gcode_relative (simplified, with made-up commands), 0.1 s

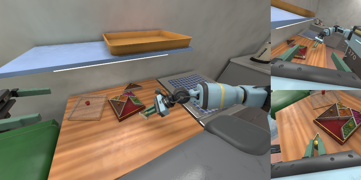R 415 -224 101, 30 68 -67, 92 -40 0, 13. L 426 149 344, 4 -97 -22, -100 -6 5, 110. Base. Camera 152 -34 544, 70 -31 -65, -40 -92 0

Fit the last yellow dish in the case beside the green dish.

T1 G91 G1 X10.9 Y2.9 Z2.9 A-0.1 B0.0 C-3.6 S0.4
